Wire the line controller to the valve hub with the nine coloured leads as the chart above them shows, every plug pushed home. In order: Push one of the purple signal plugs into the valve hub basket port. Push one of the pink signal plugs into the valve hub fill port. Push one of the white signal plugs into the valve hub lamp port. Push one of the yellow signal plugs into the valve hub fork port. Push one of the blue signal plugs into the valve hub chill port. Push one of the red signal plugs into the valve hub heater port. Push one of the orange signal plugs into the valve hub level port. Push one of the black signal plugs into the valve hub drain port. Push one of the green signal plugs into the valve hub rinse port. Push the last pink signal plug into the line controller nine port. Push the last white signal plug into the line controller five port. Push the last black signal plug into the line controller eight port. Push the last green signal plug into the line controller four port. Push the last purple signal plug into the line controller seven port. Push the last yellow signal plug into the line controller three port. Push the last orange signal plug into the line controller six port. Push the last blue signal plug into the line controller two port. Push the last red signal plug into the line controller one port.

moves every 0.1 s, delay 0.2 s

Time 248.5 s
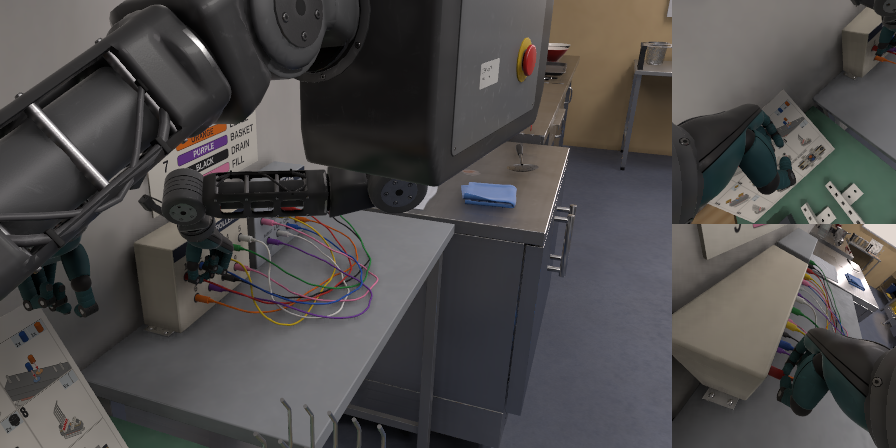C523 R433641521480598491547517587000t516539606i519554608m507545563r490543556e521582508 L415600421518598489582479446008t517470607i518436608m506456574r490460566e434540322

R497499501
R502500500
R503501500
R503501500
Rt502509495i502490495
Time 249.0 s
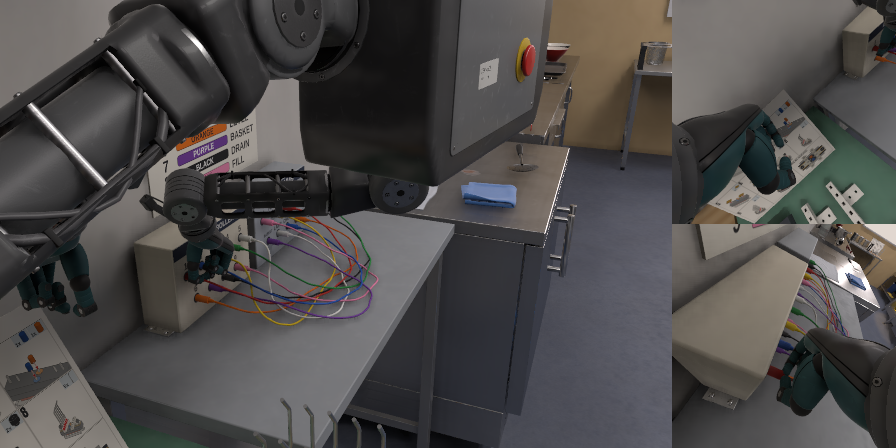C523 R433641521479597491546518587000t516539606i519554608m507545563r490543556e522583508 L414600421518598489582479446008t517470607i518436608m506456574r490460566e434540322

Rt502508495i502492495
Rt502510495i502491495
R501501499t502510494i502490494
R500500500t501506496i499494496m500499502r500499502
R499500500t500499499i498503498m500498507r500499505
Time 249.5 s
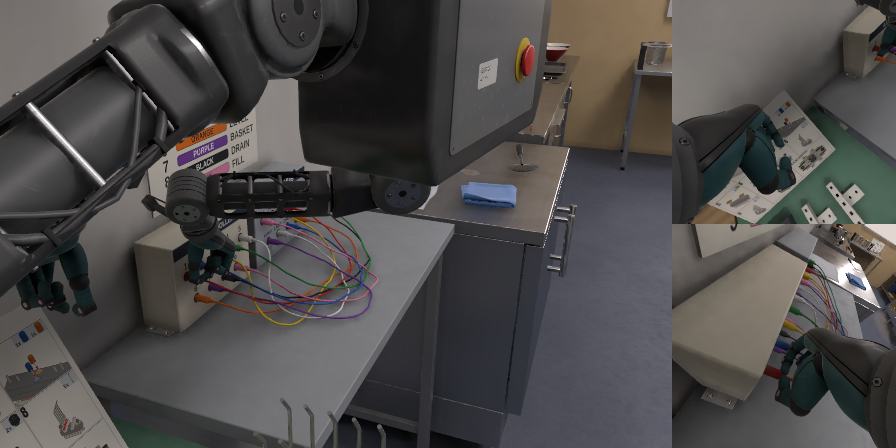C523 R434641522479597491546518587000t518538607i522554609m507545563r490543556e523583508 L414600421518598489582479446008t517470607i518436608m506456574r490460566e434540322

Rt501493500i499509499m500499509r500497507
Rt500492501i498510500m500500506r500498507
Rt500493501m500500502r500499505
R500498500t500497500m500500502r500500503
R502493500t500500499
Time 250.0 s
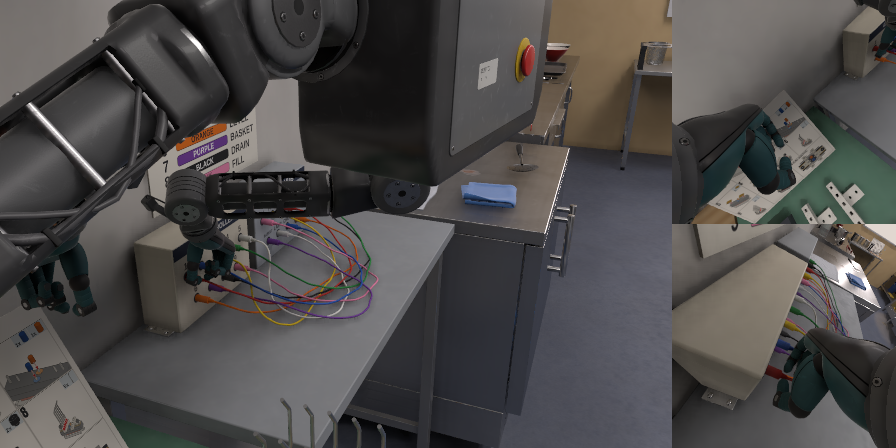C523 R433641522479597491546518587007t518531607i518562608m507544571r490540564e522583508 L414600421518598489582479446008t517470607i518436608m506456574r490460566e434540322

R505486498t499495500i499506500m500500502e505500505
R512478495t498488501i498513499m500500502e511501506
R520470492e517503506
R529460489t498492500e524505505
R533452485t500497499i500502500e526509488
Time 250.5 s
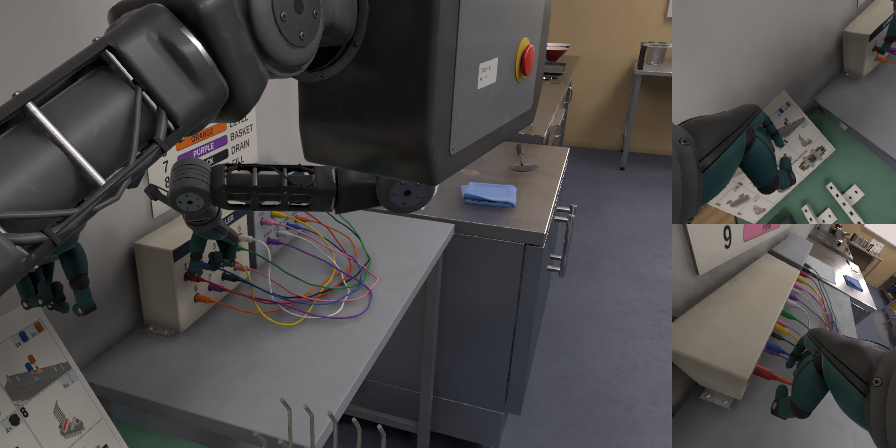C523 R437634520479597491546518587022t516522607i516573608m507544574r490540566e525583509 L414600421518598489582479446008t517470607i518436608m506456574r490460566e434540322

R530455486e524515449
R526464488e517514426
R524471491e512508429
R521473494e507501444
R518477496e504498457
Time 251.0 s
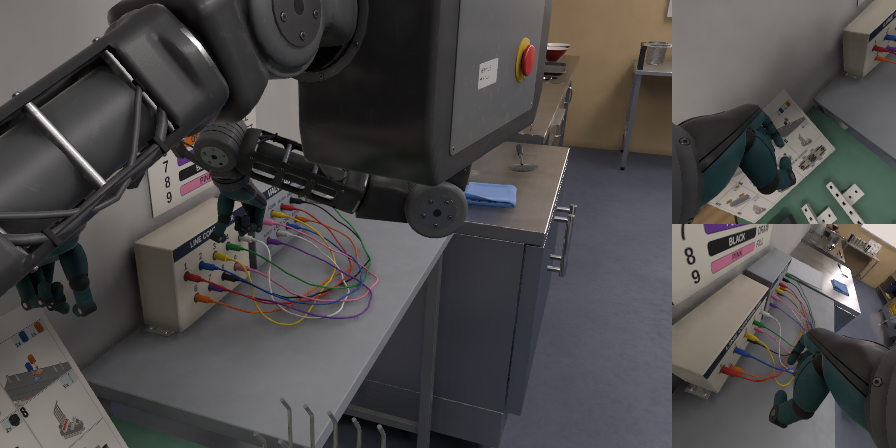C523 R451614513479597490546519587029t516517607i516577607m507544574r490540566e536588494 L414600421518598489582479446008t517470607i518436608m506456574r490460566e434540322

R510487497501501499500e502498475
R504495499
hold
hold
hold
